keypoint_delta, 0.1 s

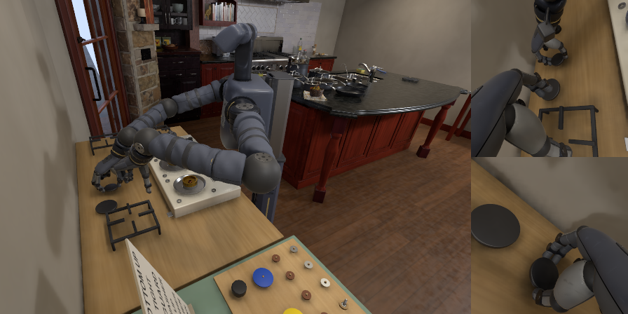R -474 619 786, 0 100 0, -85 0 -53, 43, tips 15 16 125, 24 74 125, 7 74 125, -9 40 61, -21 39 55. L -295 493 647, 0 100 0, 84 0 -54, 84, tips 15 3 124, 24 -96 126, 7 -96 126, -10 -40 66, -21 -39 59. Base. Camera 645, 3 50 87, 100 -5 0

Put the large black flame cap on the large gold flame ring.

R516481537483500498519500500t501519497i499490498m500491498r500500497l500500498 L487507504493500500506500502t500500500i500500500m500499500r500500499l500500500 B500500500
